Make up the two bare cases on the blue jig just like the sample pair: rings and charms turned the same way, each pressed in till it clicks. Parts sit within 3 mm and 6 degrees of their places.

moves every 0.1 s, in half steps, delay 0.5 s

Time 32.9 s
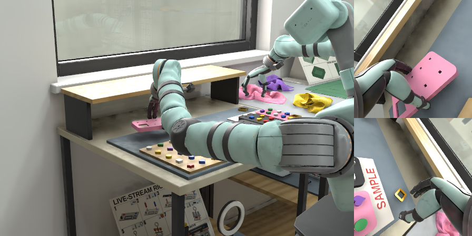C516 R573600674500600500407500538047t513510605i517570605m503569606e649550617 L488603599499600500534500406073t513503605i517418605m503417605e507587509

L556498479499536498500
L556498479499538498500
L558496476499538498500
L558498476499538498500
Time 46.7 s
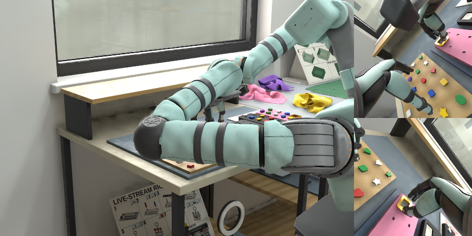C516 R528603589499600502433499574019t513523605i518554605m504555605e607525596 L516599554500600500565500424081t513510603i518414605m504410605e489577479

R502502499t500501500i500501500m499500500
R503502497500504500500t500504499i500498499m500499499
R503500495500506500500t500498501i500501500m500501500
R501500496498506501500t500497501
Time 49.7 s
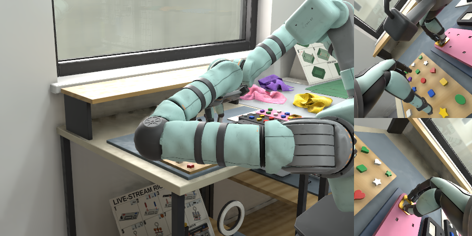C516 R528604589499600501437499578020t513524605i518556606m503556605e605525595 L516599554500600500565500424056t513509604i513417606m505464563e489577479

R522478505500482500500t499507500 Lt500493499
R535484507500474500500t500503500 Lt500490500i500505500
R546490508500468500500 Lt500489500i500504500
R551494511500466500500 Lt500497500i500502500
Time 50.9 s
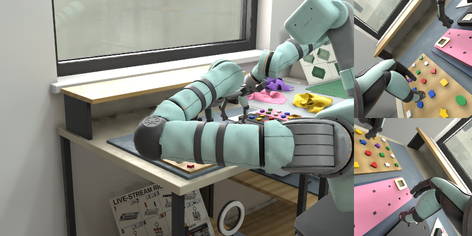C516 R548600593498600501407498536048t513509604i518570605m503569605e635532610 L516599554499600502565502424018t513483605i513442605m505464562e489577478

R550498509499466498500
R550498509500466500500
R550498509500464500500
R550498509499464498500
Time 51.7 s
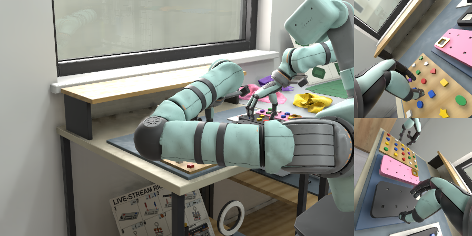C516 R570600599497600500402497483048t513509604i518570605m503569605e665546612 L516599554499600501565502424016t513480605i513441605m505463563e489577478

R546514508499464498500
R541518506499466498500
R530524504501470498500
R517526502501476498500
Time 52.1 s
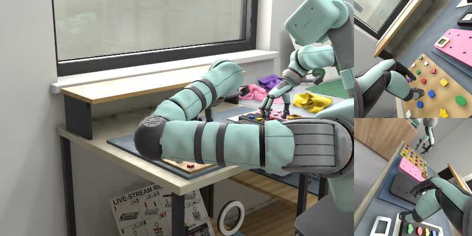C516 R581601601497600499410497456048t513509604i518570605m503569605e674550609 L516599554499600501565502424016t513480605i513441605m505463563e489577479

R508526500499484498500
R504522499499492498500
R501510498
hold
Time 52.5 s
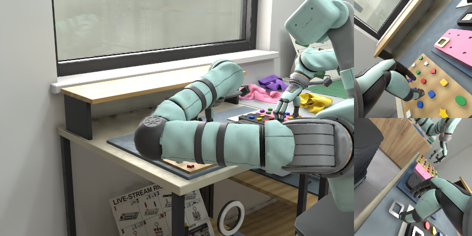C516 R589606603498600499422498438048t513509604i518570605m503569605e678553608 L516599554499600501565502424016t513480605i513441605m505463563e489577479

hold
hold
hold
R499498496
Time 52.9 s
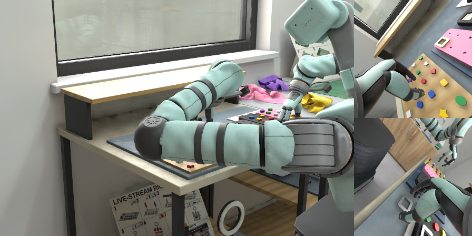C516 R590611603499600499427498432048t513509604i518570605m503569605e676553609 L516599554499600501565502424016t513480605i513441605m505463563e489577479

hold
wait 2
R501502496t500505500i500495500m500495500
R501510496
R499510498t500505500i500495500m500495500
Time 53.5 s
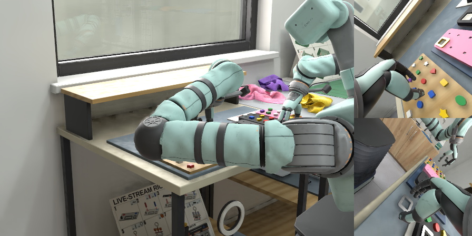C516 R590611603499600499427498432048t513509604i518570605m503569605e676552609 L516599554499600501565502424016t513480605i513441605m505463563e489577479

R499504498t500504500i500495500m500495500
R501500498t500504500i500495500m500495500
Rt500504500i500495500m500495500
Rt500504500i500495500m500495500
Rt500505500i500494500m500495500
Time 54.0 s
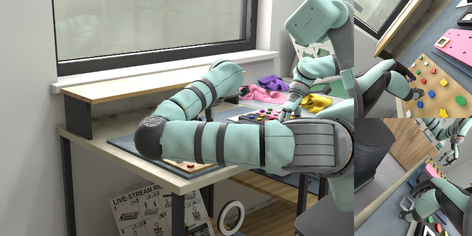C516 R590613603499600499427498432039t513513604i518565605m503564605e675553609 L516599554499600501565502424016t513480605i513441605m505463563e489577479

Rt501500500i500494500m500500499
R499496496t500504499i500498499m500499499
R499480498t501509498i500496498m500498499
R496460499t501511498
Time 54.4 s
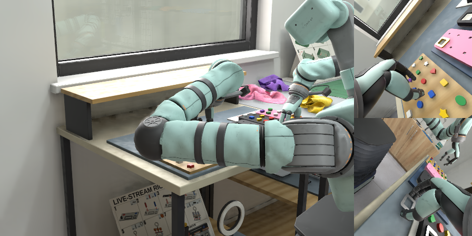C516 R590613603499600499427499432032t513515605i518560606m504559605e675553609 L516599554499600501565502424016t513480605i513441605m505463563e489577479

R473448499i500495499
R444448500500502500500t500508499m500497499e445470519
R416464502e415460525
R400484504501502502500m500496499e395464526
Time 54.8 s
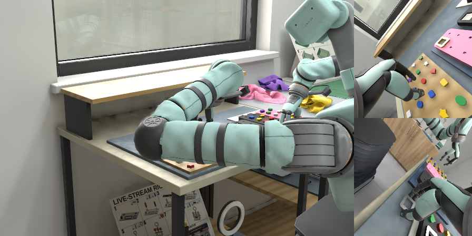C516 R590612603499600499427499432031t513515604i518558605m503558605e676553609 L516599554499600501565502424016t513480605i513441605m505463563e489577479

R394496506501504502500
R398496505e396496520
R409498501e407514517
R424500502501502502500e423526514
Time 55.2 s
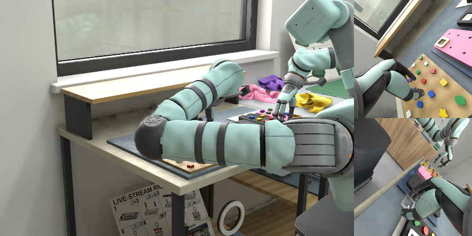C516 R581603604499600499426499432030t513516604i518558605m503559605e665547612 L516598554499600501565502424016t513480605i513441605m505463563e489577479

R449506501e451528511
R473512501e467526509
R489508499501502502500e487518506
hold
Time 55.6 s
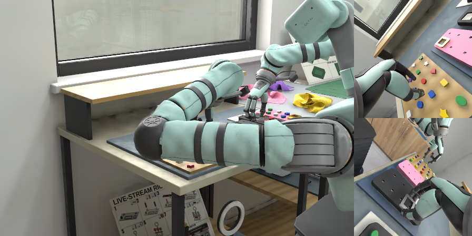C516 R555602605499600499426499433030t513515604i518558605m503558605e643545616 L516599554499600501565502424016t513480605i513441605m505463563e489577479

hold
hold
hold
hold
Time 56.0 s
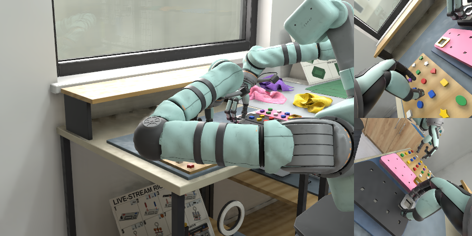C516 R547604605499600498425498434030t513515604i518558605m503558605e636549618 L516599554499600501565502424016t513480605i513441605m505463563e489577479

R502498499
hold
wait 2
R501498498
R499500498502500499500
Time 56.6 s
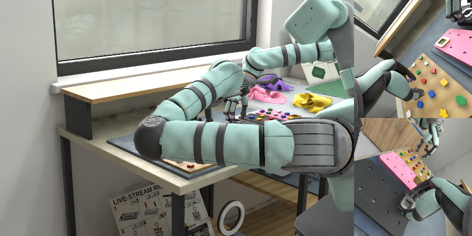C516 R547604605499600499425498434030t513515604i518558605m503558605e636549618 L516599554499600501565502424016t513480605i513441605m505463563e489577478

R499502498
R501502498
hold
hold
R501496498t501506499i500496499m500498499
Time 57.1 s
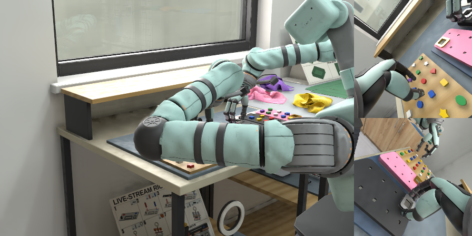C516 R547605606499600499425499434030t513515604i518558605m503558605e636549618 L516599554499600501565502424016t513480605i513441605m505463563e489577478

Rt500502500i500499500m500499500
Rt500499500i500501500m500501500
R501494498t500499500i500502500
R501490498t500498500i500502500m500502500
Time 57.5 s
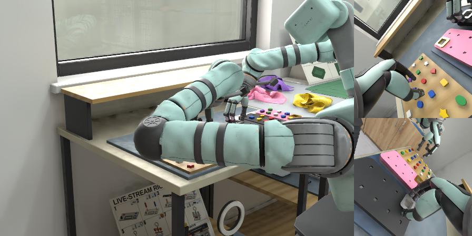C516 R547605606499600499425499434030t513515604i518558605m503558605e636550618 L516599554499600501565502424016t513480605i513441605m505463563e489577478

R499486498t500498500i500503500m500503500
R499484498t500496500i500506500m500506500
R501484498t500498500i500506500m500506500
Rt500499500
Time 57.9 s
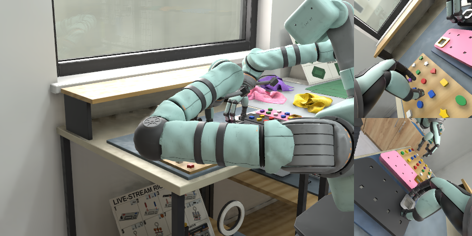C516 R547605606499600499425499434033t513514604i518560605m503559605e636550618 L516599554499600501565502424016t513480605i513441605m505463563e489577479

Rt500501500
hold
hold
R506496498500502500500t500506500i500494500m500494500
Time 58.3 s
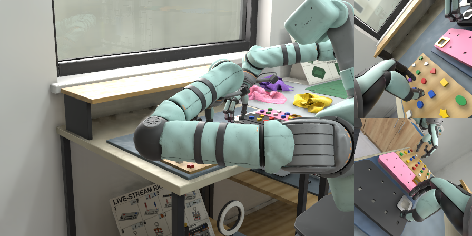C516 R547602606499600499425499434042t512511604i518565605m503565605e636549618 L516599554499600501565502424016t513480605i513441605m505463563e489577479

R510494499t500512500i500489500m500489500
R508496498501502502500t500512500i500488500m500488500
Rt500502500i500498500m500499500
R501500498t501505499i499496499m500498499
R499500498t500502500i500497500m500497500
R499500498t500503500
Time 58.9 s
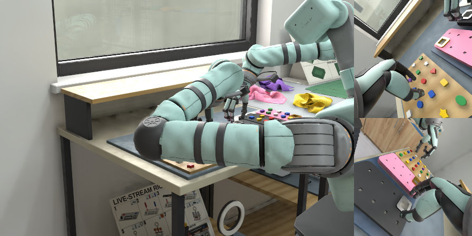C516 R548602606499600499424499435033t513516604i518562606m503561605e637549618 L516599554499600501565502424016t513480605i513441605m505463563e489577479

R501500498t500499500i501500500m500501500
Rt500505499i500497499m500499499
R501500498t500501500i499500500m500499500
R501502498t500502500i499498500
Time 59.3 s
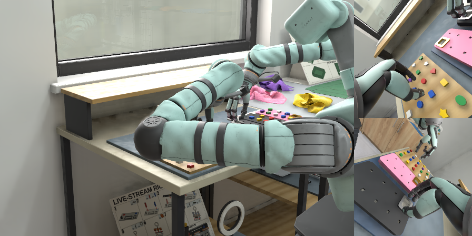C516 R548603606498600499424498435020t513523604i518555605m503556605e638549618 L516599554499600501565502424016t513480605i513441605m505463563e489577478

R501502498t500504499i500496499m500498500
R499500498t500506498i500495498m500497499
R498500499500498500500t500499500i500502500m500501500
R496500499t500497501i500504501m500501500
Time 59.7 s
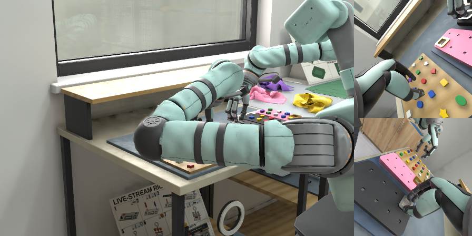C516 R548603606498600499424498435015t513526604i518552605m503554605e638549618 L516599554499600501565502424016t513480605i513441605m505463563e489577479

R496498499m500502501
R499502498t500499500i500500501m500500501
R501504498t500504499i500497499m500498500
R501506498t500505499i500496499
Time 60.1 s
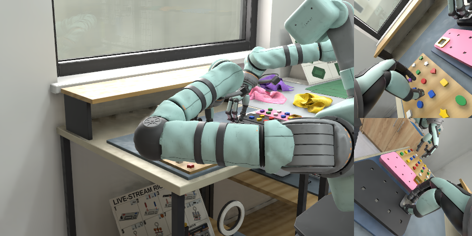C516 R548604606498600499424498435008t513529603i518549604m503552605e637550618 L516599554499600501565502424016t513480605i513441605m505463563e489577479

hold
Rt500503500i500499500
R501506498t500501500m500501500
Ri500502500
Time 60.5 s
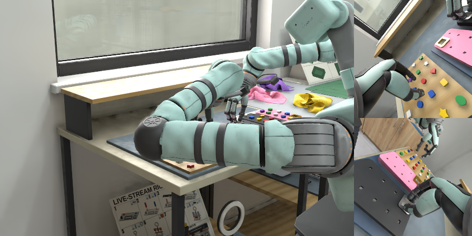C516 R548604606498600499424498435013t513527604i518552605m503552605e637550618 L516599554499600501565502424016t513480605i513441605m505463563e489577478

Rt499496501i500504501m500502500
Rt500495502m500502501 L502498499t500498500i500501500
R499500498t499494502 L514498505i500502500
R499498498i500503501 L519498507
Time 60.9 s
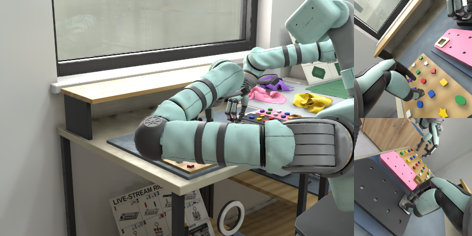C516 R548604606498600499424498435008t513529603i518549604m503551605e637550618 L516599554499600501565502424016t513480605i513441605m505463563e489577479

Rt499494501 L512498505
Rt499494501
hold
R501496498
Rt499495501
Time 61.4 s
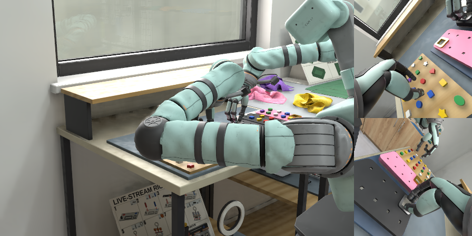C516 R548604606498600499424498435012t513528604i518552605m503553605e636550618 L518599555499600501565502424014t513479605i513442605m505463563e490577481

hold
R501498498t499499501
hold
Rt500501500
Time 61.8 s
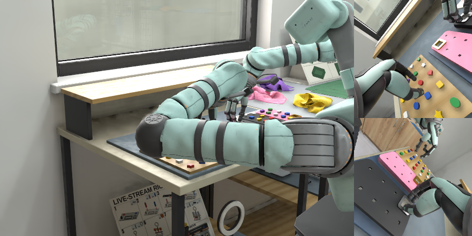C516 R547604606498600499424498435015t513526604i518553605m503553606e636550618 L518599556499600501565502424013t513479605i513443605m505464563e490576481

R502488499500502500500 L509500502
R506472500500504500500t500502499 L520502507
R527468509500510500500t500502499 L530510511
R555472520500516500500 L535524514
R574480528500520500500 L528534511
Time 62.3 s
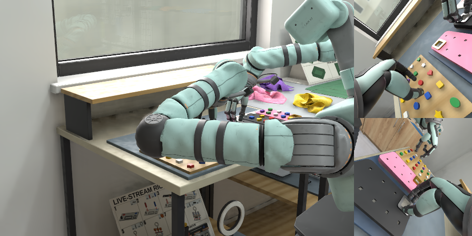C516 R548604606498600499424498435018t512523605i518553605m503553606e637550618 L519599556499600501565502424013t513479605i513443605m505464563e490576481

R583492534500524500500 L516538504
R588498536500526500500 L506532500
R586498535499524498500 L501522498
R577496531499520498500 L499512498
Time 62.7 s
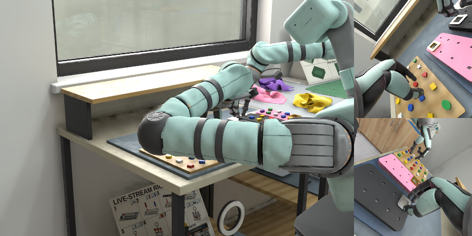C516 R556598609498600500418498442015t512525604i518553605m503553606e645548617 L525604559499600501565502424013t513479605i513443605m505464563e491577486

R565496526499518498500
R551498520499514498500
R536498511499510498500
R520496505
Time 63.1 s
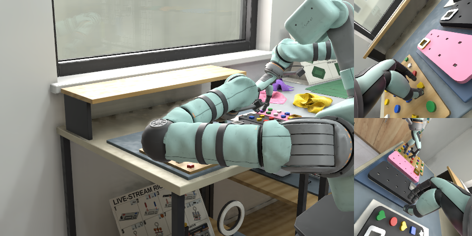C516 R573598617497600500410497457015t512525604i518553605m503553606e665550613 L526610559499600501565502424013t513479605i513443605m505464563e492582487

R506496500
hold
hold
hold
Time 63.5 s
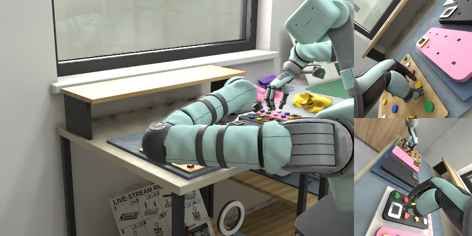C516 R585598622498600500405498468015t512525604i518553605m503553606e676552609 L526611559499600501565502424013t513479605i513443605m505464563e492583487

hold
L501496496
R499496496
hold
R499496496
